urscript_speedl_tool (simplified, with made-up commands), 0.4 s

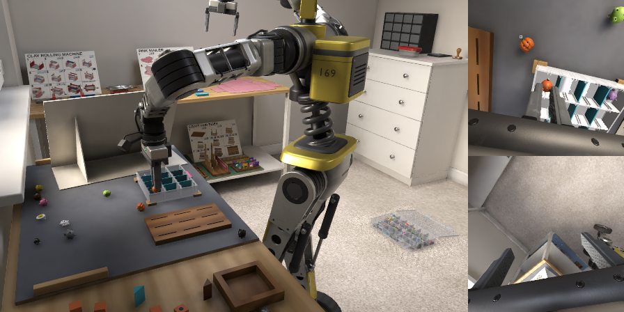R -57 129 1759, -12 99 8, 98 13 -13, 110. L -217 488 1009, 0 100 0, -42 0 91, 13. Base. Camera 551, 0 37 93, 100 -1 0

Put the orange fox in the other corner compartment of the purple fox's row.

right: speedl(in_tool([0.000, 0.000, 0.000, 0.00, 0.00, 0.00]), a=5)
right: rq_move(0)
left: speedl(in_tool([0.000, 0.000, 0.039, 0.00, 0.00, 0.00]), a=5)
left: rq_move(233)
set_base([0.000, 0.000, 0.000])
